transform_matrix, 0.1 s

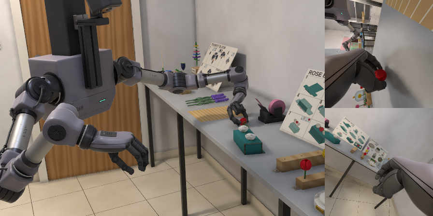R 560 -308 990, 32 27 -91, 69 59 42, 19, tips 15 30 124, 22 64 125, 5 64 126, -12 64 122, -32 65 109. L 446 589 825, 65 -30 -69, 42 91 0, 32, tips 15 -21 124, 22 -68 126, 5 -69 125, -11 -40 63, -27 -38 57. Base. Camera 1181 -1003 1419, -58 77 -28, 81 59 -6
right matrix: -0.648 0.689 0.324 0.560 0.761 0.587 0.275 -0.308 -0.001 0.425 -0.905 0.990; gripper: 0.019; thumb: 0.015 0.030 0.124; index: 0.022 0.064 0.125; middle: 0.005 0.064 0.126; ring: -0.012 0.064 0.122; little: -0.032 0.065 0.109
left matrix: -0.629 0.424 0.652 0.446 0.295 0.906 -0.304 0.589 -0.719 0.001 -0.695 0.825; gripper: 0.032; thumb: 0.015 -0.021 0.124; index: 0.022 -0.068 0.126; middle: 0.005 -0.069 0.125; ring: -0.011 -0.040 0.063; little: -0.027 -0.038 0.057
base: 0.000 0.000 0.000

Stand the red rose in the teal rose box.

right matrix: -0.649 0.689 0.324 0.560 0.761 0.587 0.275 -0.308 -0.001 0.425 -0.905 0.990; index: 0.022 0.065 0.125; middle: 0.005 0.063 0.125; ring: -0.013 0.065 0.121
left matrix: -0.629 0.424 0.652 0.438 0.296 0.906 -0.303 0.594 -0.719 0.002 -0.695 0.854; gripper: 0.016; thumb: 0.016 -0.030 0.123; index: 0.022 -0.063 0.125; middle: 0.005 -0.065 0.124; ring: -0.011 -0.040 0.060; little: -0.027 -0.038 0.055
